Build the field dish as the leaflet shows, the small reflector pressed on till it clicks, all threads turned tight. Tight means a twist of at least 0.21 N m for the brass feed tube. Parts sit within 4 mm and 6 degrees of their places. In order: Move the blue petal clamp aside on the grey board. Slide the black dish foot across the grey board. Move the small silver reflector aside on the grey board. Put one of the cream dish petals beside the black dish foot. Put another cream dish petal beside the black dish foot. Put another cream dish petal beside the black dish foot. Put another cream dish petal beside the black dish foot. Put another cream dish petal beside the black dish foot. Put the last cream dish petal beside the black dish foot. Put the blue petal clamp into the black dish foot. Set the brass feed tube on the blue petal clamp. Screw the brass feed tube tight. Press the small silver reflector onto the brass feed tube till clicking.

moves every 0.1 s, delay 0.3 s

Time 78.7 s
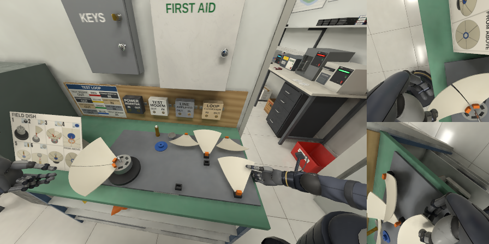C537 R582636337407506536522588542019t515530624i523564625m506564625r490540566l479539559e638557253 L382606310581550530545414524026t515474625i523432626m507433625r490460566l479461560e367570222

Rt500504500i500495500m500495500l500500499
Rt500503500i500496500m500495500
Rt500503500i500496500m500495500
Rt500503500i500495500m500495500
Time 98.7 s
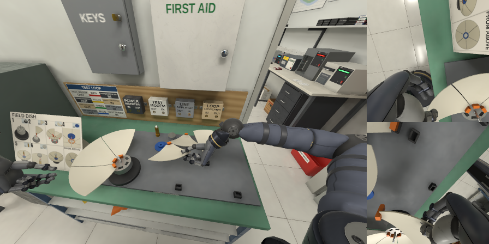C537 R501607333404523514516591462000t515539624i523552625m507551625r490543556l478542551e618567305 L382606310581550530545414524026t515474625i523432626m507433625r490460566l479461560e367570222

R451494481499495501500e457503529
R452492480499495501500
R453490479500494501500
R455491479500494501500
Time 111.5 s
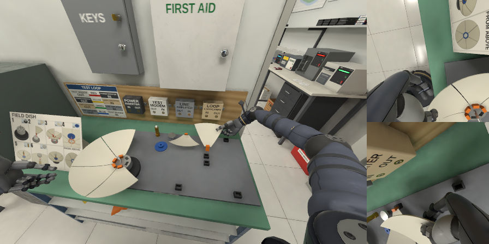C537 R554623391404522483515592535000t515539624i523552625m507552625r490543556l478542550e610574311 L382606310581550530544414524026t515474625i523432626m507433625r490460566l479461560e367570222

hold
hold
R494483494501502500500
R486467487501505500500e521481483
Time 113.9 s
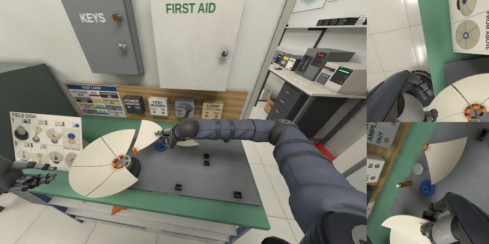C537 R470602358409524534536587533000t515539624i524552625m507552624r490543556l478542550e582571328 L382606310581550530545414524026t515474625i523432626m507433625r490460566l479461560e367570222

R498512500
R500504499
hold
hold
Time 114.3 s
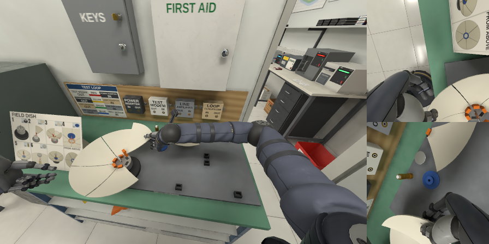C537 R458609359410525535537587532000t515539624i524552625m507552624r490543556l478542550e570576331 L382606310581550530544414524026t515474625i523432626m507433625r490460566l479461560e367570222

R500503501501500501500
R500507501502499501500
R501508501501499501500
R501506500
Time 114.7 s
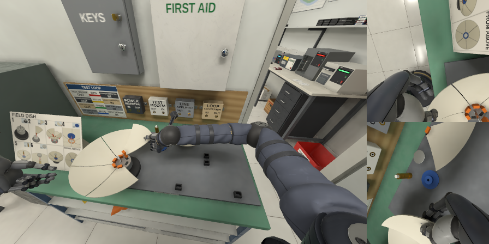C537 R458610358410525535536587532000t515539624i524552625m507552624r490543556l478542550e569576331 L382606310581550530544414524026t515474625i523432626m507433625r490460566l479461560e367570222

R501505500
R500504500
R500504500
R501505500
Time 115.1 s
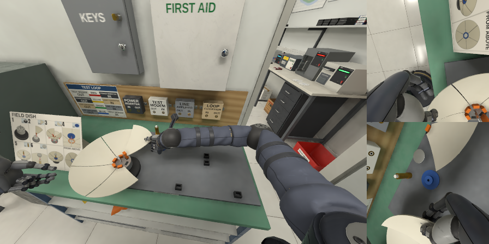C537 R458613359409523535535587534000t515539624i524552625m507552624r490543556l478542550e570578330 L382606310581550530544414524026t515474625i523432626m507433625r490460566l479461560e367570222

R501505500
R501504500
R501505500
R501507500500500501500
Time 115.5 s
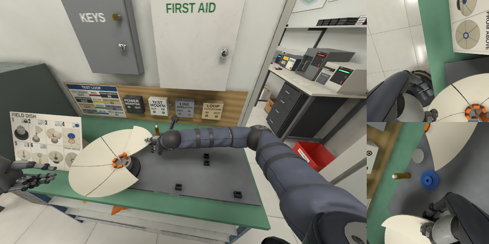C537 R458615359409523535535587534000t515539624i524552625m507552624r490543556l478542550e570579330 L382606310581550530544414524026t515474625i523432626m507433625r490460566l479461560e367570222

R500508499500500502500
R500509499499500502500
R500510499
R500509499500500501500
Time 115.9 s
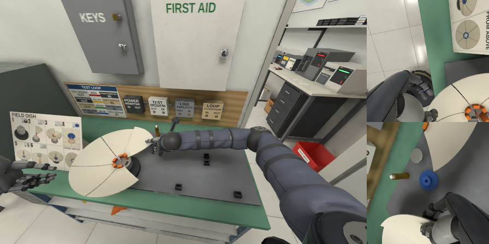C537 R458617359409522535534588534000t515539624i524552625m507552624r490543556l478542550e570581329 L382606310581550530544414524026t515474625i523432626m507433625r490460566l479461560e367570222

R499505499500500501500
R499502499
hold
hold
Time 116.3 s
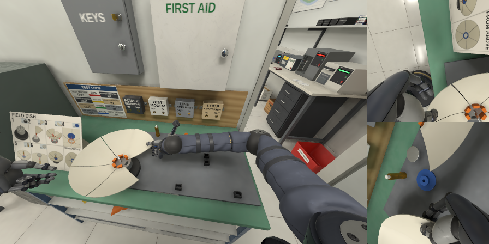C537 R458621359409521535533588533000t515539624i524552625m507552624r490543556l478542550e570584328 L382606310581550530545414524026t515474625i523432626m507433625r490460566l479461560e367570222

Rt500514495i499495498m499494497
Rt500505498i499498499m499498499
Rt500499500i500501500m500501500
Rt500498500i500502500m500502500
Rt500497500i500503500m501503500
Rt500496500i500504500m500504500
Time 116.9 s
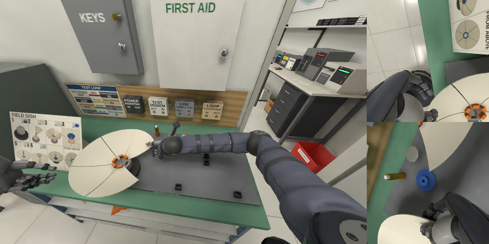C537 R458622359409521535532589533000t516539624i524553625m507552625r490543556l478542550e571584328 L382606310581550530545414524026t515474625i523432626m507433625r490460566l479461560e367570222

Rt500489500i500512500m500514500r500498504l501498502
Rt500491500r500499504l500498505
Ri500508500m499508500r500498507l500499504
Rl500499506
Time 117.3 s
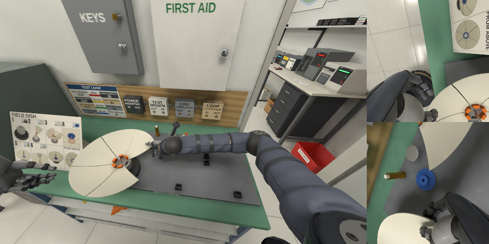C537 R458622359408521535532589533006t516535624i524556625m507556625r490543556l478542550e571584328 L382606310581550530544414524026t515474625i523432626m507433625r490460566l479461560e367570222

R501500498r500500504
R506501489498502498500r500500502l501500504
R512503478496504496500r500500502e503497500
R516503469496505494500i499500500l500500501
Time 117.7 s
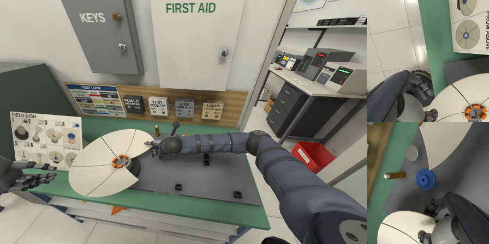C537 R458622359408520535532589533026t516527624i524567625m506568625r490540563l478540556e570584328 L382606310581550530544414524026t515474625i523432626m507433625r490460566l479461560e367570222

R516499467496504494500r500500501
R511485476497503496500
R506471488498501498500
R502477496
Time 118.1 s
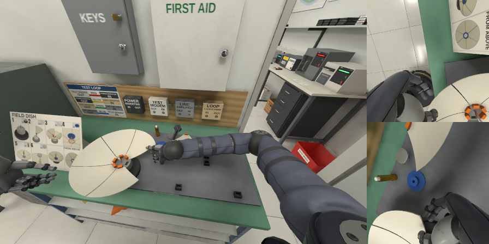C537 R461623352411525537537588528026t516526624i524568625m506567625r490541565l479539559e572584328 L382606310581550530544414524026t515474625i523432626m507433625r490460566l479461560e367570222

hold
hold
hold
R500499500
